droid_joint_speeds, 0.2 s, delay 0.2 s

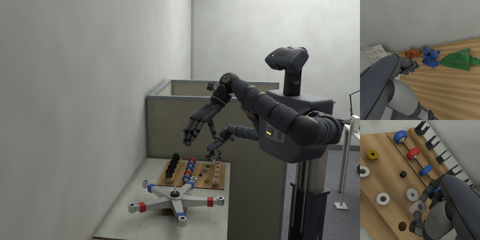R joints -44 22 76 72 84 -71 -75, 18 -679 831, 0 0 -100, 98 -21 0, 10, tips 19 30 107, 18 64 108, 6 45 63, -10 43 56, -22 42 51. L joints 103 32 -73 103 71 -98 66, 545 95 1280, 0 0 -100, -100 0 0, 96, tips 15 12 123, 21 -106 124, 4 -106 125, -13 -107 122, -28 -104 102. Torso joints 790. Base. Camera 1134 1150 1672, -42 -87 -26, -90 43 0

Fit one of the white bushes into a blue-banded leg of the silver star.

[0.22, 0.24, -0.33, 0.34, -0.35, 0.13, 0.76, 1.00, 0.000, 0.000, 0.000, 0.000, 0.000, 0.000, 0.000, 0.000, 0.000, 0.000, 0.000, 0.000, 0.000, 0.000, 0.000, 0.00, 0.00, 0.00, 0.01, 0.00, 0.00, 0.00, 0.00, 0.000, 0.000, 0.000, 0.000, 0.000, 0.000, 0.000, 0.000, 0.000, 0.000, 0.000, 0.000, 0.000, 0.000, 0.000, 0.000, 0.000, 0.000, 0.00]
